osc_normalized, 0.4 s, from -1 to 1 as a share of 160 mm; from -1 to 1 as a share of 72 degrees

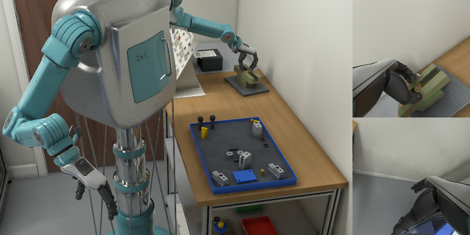R 287 -482 1093, 0 0 -100, 100 0 0, 96, tips 15 -12 123, 21 106 124, 4 106 125. L 136 752 951, 2 8 -100, -58 -81 -8, 36, tips 15 -19 124, 24 -70 125, 7 -70 125. Base. Camera 949 -1106 1888, -47 71 -52, 84 55 -1

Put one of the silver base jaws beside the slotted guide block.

[0.000, 0.000, 0.000, 0.000, 0.000, 0.000, -1.00, 0.000, 0.000, 0.000, 0.000, 0.000, 0.000, 0.000, 0.000, 0.000, 0.230, -0.334, 0.188, -0.010, 0.000, 0.000, 0.35, -0.001, -0.035, -0.001, 0.000, 0.000, 0.000, 0.000, 0.000, 0.000, 0.000, 0.000, 0.000]
